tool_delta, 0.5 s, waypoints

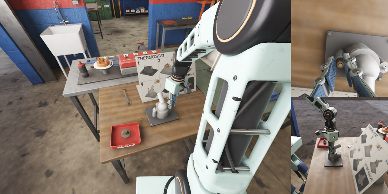R 149 502 445, 0 100 0, -79 0 -62, 17. Base. Camera 1459, 0 71 71, 100 0 0

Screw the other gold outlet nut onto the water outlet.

R515521481500500481503 B500500500
